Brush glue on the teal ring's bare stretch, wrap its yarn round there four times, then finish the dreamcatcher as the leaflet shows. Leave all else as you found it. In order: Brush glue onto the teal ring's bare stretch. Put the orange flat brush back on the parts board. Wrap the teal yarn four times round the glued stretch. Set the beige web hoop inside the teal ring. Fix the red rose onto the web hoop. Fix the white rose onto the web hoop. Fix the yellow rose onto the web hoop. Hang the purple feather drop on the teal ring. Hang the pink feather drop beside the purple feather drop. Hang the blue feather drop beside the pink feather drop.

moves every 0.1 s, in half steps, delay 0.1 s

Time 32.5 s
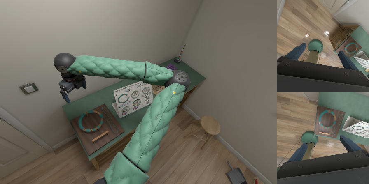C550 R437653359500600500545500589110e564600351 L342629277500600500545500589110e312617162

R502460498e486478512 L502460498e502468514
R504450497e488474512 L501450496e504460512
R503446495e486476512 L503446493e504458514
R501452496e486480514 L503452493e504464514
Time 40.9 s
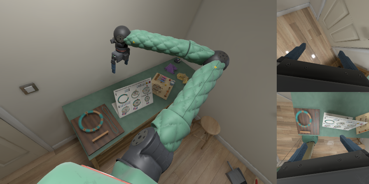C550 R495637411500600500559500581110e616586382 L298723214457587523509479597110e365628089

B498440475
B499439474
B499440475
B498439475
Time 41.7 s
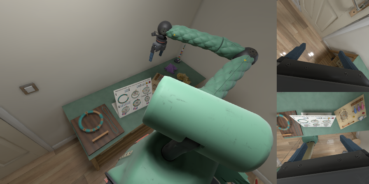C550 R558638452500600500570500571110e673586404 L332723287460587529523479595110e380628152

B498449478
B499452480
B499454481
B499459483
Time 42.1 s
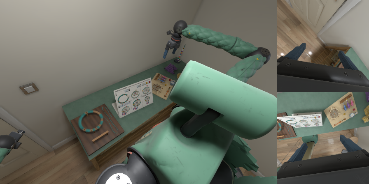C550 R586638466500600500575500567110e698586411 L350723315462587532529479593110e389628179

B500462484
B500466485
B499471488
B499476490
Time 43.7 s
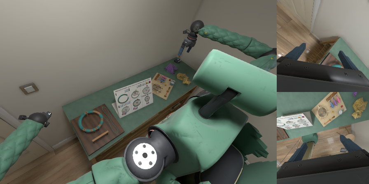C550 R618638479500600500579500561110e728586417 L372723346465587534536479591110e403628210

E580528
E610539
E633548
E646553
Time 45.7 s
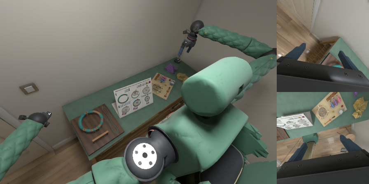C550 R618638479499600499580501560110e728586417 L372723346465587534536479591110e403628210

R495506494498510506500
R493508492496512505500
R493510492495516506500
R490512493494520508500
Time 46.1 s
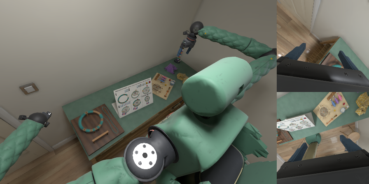C550 R616640478496600497584505553110e729586417 L372723346465587534536479591110e403628210

R489512491494522511500
R487514490491524511500e499520512
R487516490491526511500e501526511
R485518491489530511500e501524511
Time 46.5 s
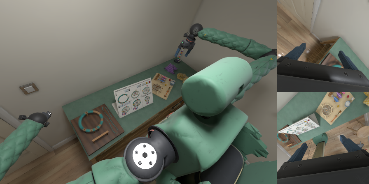C550 R613643477487599493592514537110e729587416 L372723346465587534536479591110e403628210

R483518489487534513500e501522508
R481518488485536513500e501522508
R480518487483538515500e501524508
R479518489482542514500e501524508
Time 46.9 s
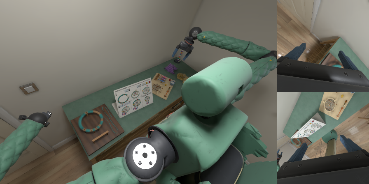C550 R609648475475596487596526510110e730589416 L372723346465587534536479591110e403628210

R477518490479544514500e500524510
R476518489476546514500e501524508
R475516490475546513500e500522510
R473518492471550515500e501526508
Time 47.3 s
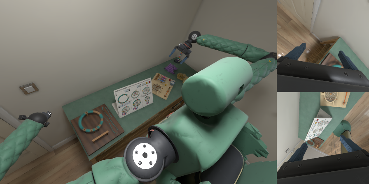C550 R603652473461590483590534473110e732592415 L372723346465587534536479591110e403628210

R475516493469552514500e504526505
R475516493465552513500e502526507
R474516495462554514500e501526508
R476514499460556512500e504526505
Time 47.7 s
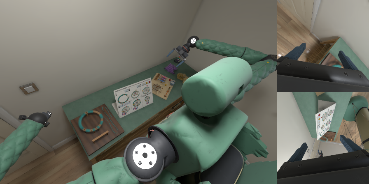C550 R597657472444580479567529432110e733595415 L372723346465587534536479591110e403628210

R476514502457558513500e501524506
R476514504453558512500e504524505
R480512507450558512500e500522507
R481514508447558513500e500524507
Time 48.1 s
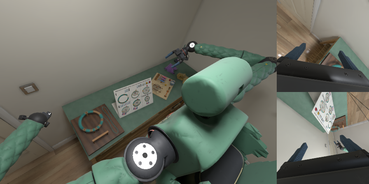C550 R591660473429568482529504404110e734599414 L372723346465587534536479591110e403628210

R481516511445558513500e504528505
R483516515442560513500e500526507
R489518517440558512500e501524506
R493522520437558512500e501526506
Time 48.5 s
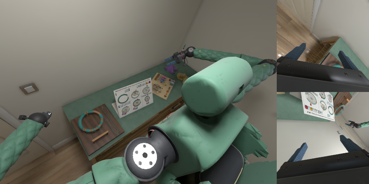C550 R587664477417555490486463408110e735603414 L372723346465587534536479591110e403628210

R495522524436558514500e501524506
R497526523435558516500e501526506
R502530524433558514500e501526506
R506532525435556516500e497522508
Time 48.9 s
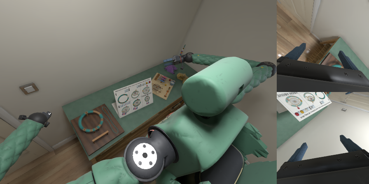C550 R586670482410544504460423451110e736608413 L372723346465587534536479591110e403628210

R509536527434556517500e495518509
R513540525431556518500e495518509
R516544525433556519500e501520506
R520546523434554520500e497524508
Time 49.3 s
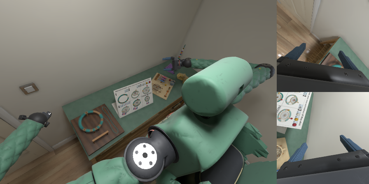C550 R588679489410539521464408514110e737611413 L372723346465587534536479591110e403628210

R524550521434554520500e495518509
R527556518434556520500e494516511
R529556515440554519500
R531558512441554520500e497518508
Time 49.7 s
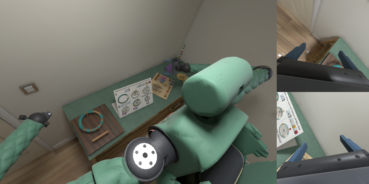C550 R593691493417540538494425566110e737615413 L372723346465587534536479591110e403628210

R534562508440554522500
R536562505443554522500
R539564502444554520500
R540564498448554518500
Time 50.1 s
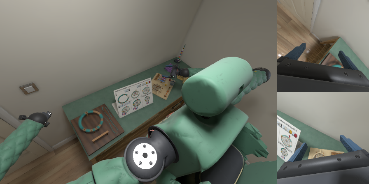C550 R600705496428547551536463586110e737620412 L372723346465587534536479591110e403628210

R539562495453552519500
R539560489455550519500
R541558486458550515500
R541558483461550515500
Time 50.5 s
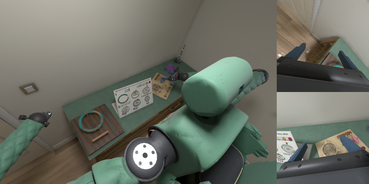C550 R609719495442558557571501571110e737623412 L372723346465587534536479591110e403628210

R540556481463550515500
R539552479467546513500
R538550476470544512500
R538548474471544511500
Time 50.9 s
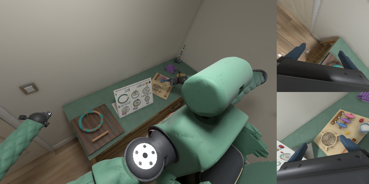C550 R618731491457568559590525537110e737624413 L372723346465587534536479591110e403628210

R535542474474542508500e493512510
R535540474477540507500e493514510
R534538473480538507500e495508509
R531534473482534507500e493510510
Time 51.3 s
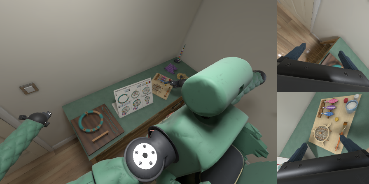C550 R625741486470577557594535502110e737626413 L372723346465587534536479591110e403628210

R530530475484532505500e491508511
R527526475485530503500e494504511
R523522477488526503500e495504509
R521520479489524504500e493506510
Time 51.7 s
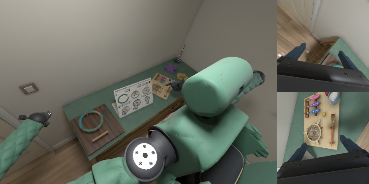C550 R631748480480583553590537476110e736627414 L372723346465587534536479591110e403628210

R519516482490522503500e494502511
R518514483492518501500e495502509
R513510487494514501500e497504508
R511506489496510499500
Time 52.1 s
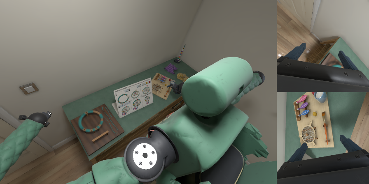C550 R635752477487586550584537460110e736628414 L372723346465587534536479591110e403628210

R507504490497508500500
R505502494
hold
hold
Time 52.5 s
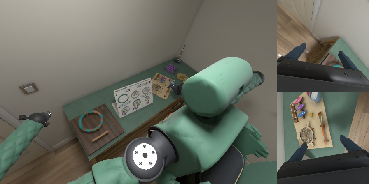C550 R636753476489586549582536455110e736629414 L372723346465587534536479591110e403628210

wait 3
R502496497
hold
R502496497
hold
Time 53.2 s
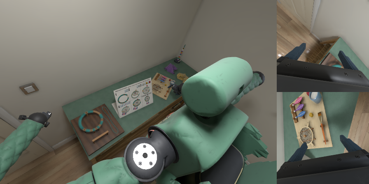C550 R636753475489586549582536455110e737629413 L372723346465587534536479591110e403628210

hold
R497522513500500500460e473496545
R496548528500500500460e455494574
R493556532498500499460e448500581
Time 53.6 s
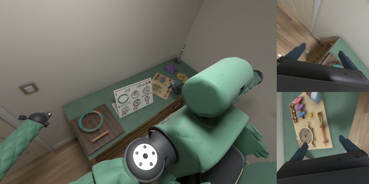C550 R636757477489586549582536455093e735628416 L372723345465587534536479591110e403628210

R492552529498502499460e450508568
R494544524500500500460
R497536518
R500522510
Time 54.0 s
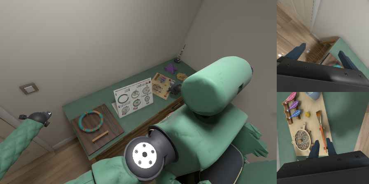C550 R635768484489587548582535455024e725629430 L372723346465587534536479591110e403628210

R501510506
hold
R498500499
hold
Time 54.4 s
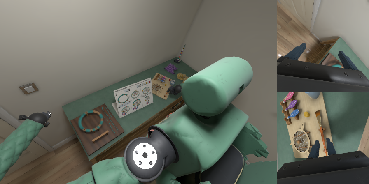C550 R635771485489587549582535455024e722630433 L372723346465587534536479591110e403628210

hold
hold
hold
R501512506
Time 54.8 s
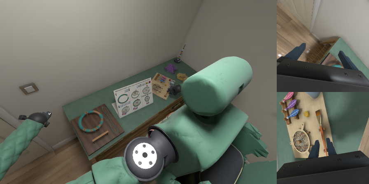C550 R634771485489587548582535455024e722630434 L372723346465587534536479591110e403628210

R499528514500502500500
R497530518
R496524515e476518522
R499520512
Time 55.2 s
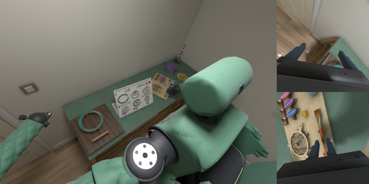C550 R634777489490587549582535454024e718632438 L372723346465587534536479591110e403628210

R501518506
R501508506502500501500
hold
hold
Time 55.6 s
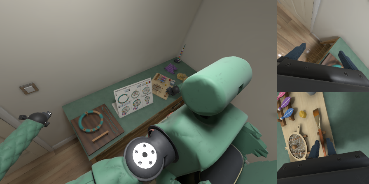C550 R634780490489587549581536454024e716634440 L372723346465587534536479591110e403628210

R500498497500500500476
hold
hold
hold
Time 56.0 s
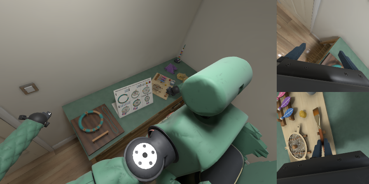C550 R633780490489587549581536454009e716634440 L372723346465587534536479591110e403628210

hold
hold
R501462498
R503426502498500503500
R512420514488502509500
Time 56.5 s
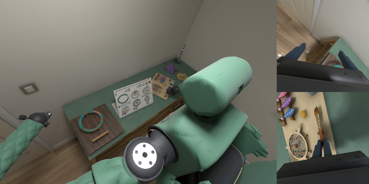C550 R633777490489587549581536454008e717633439 L372723346465587534536479591110e403628210

R516430525478502516500
R518448529473502519500
R517470531475502519500
R516480532475502519500
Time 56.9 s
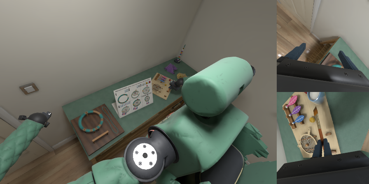C550 R636763495481591536577536448008e727627428 L372723345465587534536479591110e403628210

R515482529477502517500
R518482529477502517500
R519480527475502519500
R518478526475502519500
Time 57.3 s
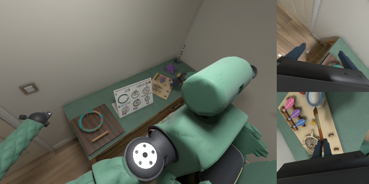C550 R640759502469593520571536440008e728626426 L372723346465587534536479591110e403628210

R518476529473502519500
R518476532471502521500
R518472536469502524500
R518472536469502524500
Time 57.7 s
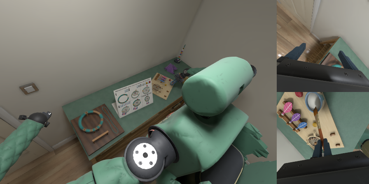C550 R644755509456590502565533432008e727626428 L372723346465587534536479591110e403628210

R518474532471502521500
R514478524478502516500
R509484515487502510500
R504490505494500505500
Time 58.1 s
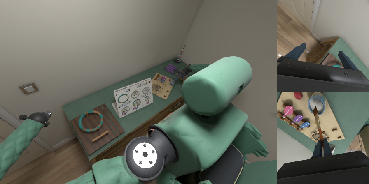C550 R648750517443581485559528424007e722628434 L372723346465587534536479591110e403628210

R500494497
hold
hold
hold
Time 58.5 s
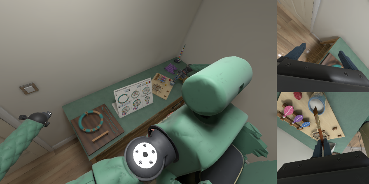C550 R648749518441579482559527424007e721629435 L372723346465587534536479591110e403628210

hold
hold
hold
R500510497
R500526500
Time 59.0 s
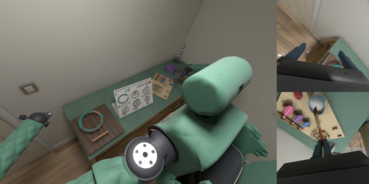C550 R648749518441579482559527424007e721629435 L372723346465587534536479591110e403628210

R502528504
R503524502
R503522502
R503518502
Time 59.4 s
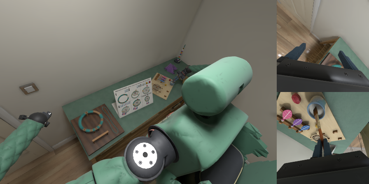C550 R649755519441579482559527424007e718631438 L372723346465587534536479591110e403628210

R501508498
R500500497
hold
hold
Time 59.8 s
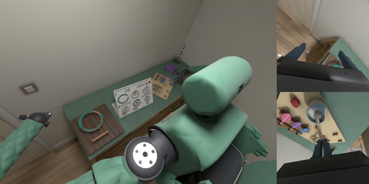C550 R649759519441579482559527424007e716632440 L372723346465587534536479591110e403628210

hold
hold
R496470492
R494442488
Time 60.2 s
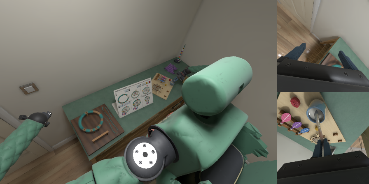C550 R649759519441579482559527424007e716632440 L372723346465587534536479591110e403628210

R495418486
R494408488
R482406474496498499500
R465414458491494498500
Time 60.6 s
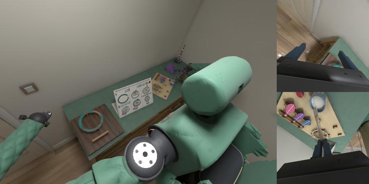C550 R648743517441579483559527424007e724627432 L372723346465587534536479591110e403628210

R447428441487492497500
R434442429484490495500
R430450423482490494500
R433452420481490495500
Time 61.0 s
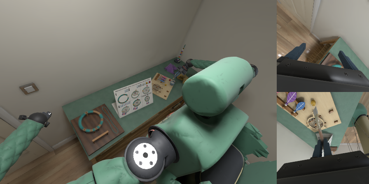C550 R637728506445579473563519425007e728624427 L372723346465587534536479591110e403628210

R432452418481490495500
R431450419482490497500
R431452422482490497500
R430454424482490497500
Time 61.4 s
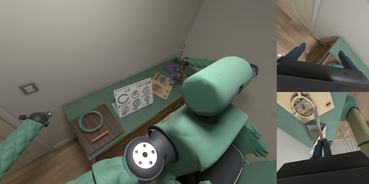C550 R623718489450576459569506428007e728623426 L372723346465587534536479591110e403628210

R429458422482490497500
R426460423484490495500
R426464425485492496500
R423466423485492496500
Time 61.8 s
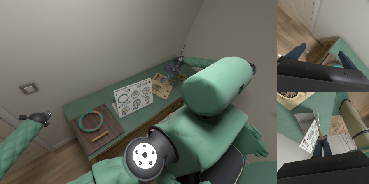C550 R607709473457572446574495433007e725624430 L372723346465587534536479591110e403628210

R425470424485492496500
R422474425487494497500
R421478429487494497500e451512553
R419480428487494497500e445508559
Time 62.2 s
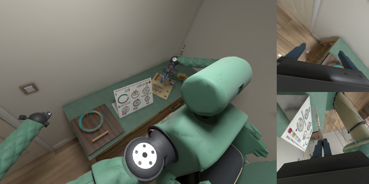C550 R590703456462568437577486438007e719627438 L372723346465587534536479591110e403628210

R417484428490494497500
R418488432491494498500
R417490431491494498500
R416494433491496498500
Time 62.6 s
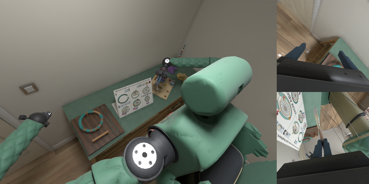C550 R571700441467563429580479444007e707629449 L372723346465587534536479591110e403628210

R414496431491496498500e411514563
R416496435491496498500
R414494434491496498500
R416496433491498498500
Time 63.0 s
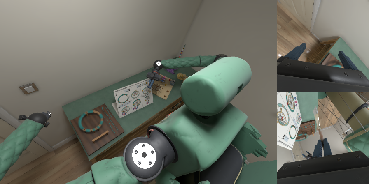C550 R553699427471559424581473449007e690632461 L372723346465587534536479591110e403628210

R416498433493498500500
R414496434493496500500e391518547
R416496435492496497500
R416496435492496497500
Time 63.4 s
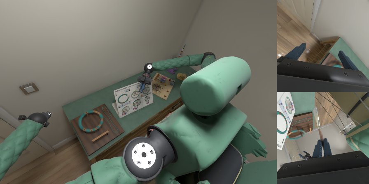C550 R533699412475554420582469453007e669637471 L372723346465587534536479591110e403628210

R414498434493496500500
R416498438493496500500e383526524
R414502441491496498500e380528518
R413506446493498500500e376528510
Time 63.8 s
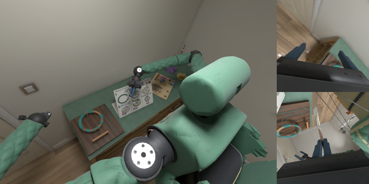C550 R514699398479550416583464458007e644641478 L372723346465587534536479591110e403628209

R408512452493498500500
R406514461493498500500
R406522468494498498500
R406532478496498499500e385540485
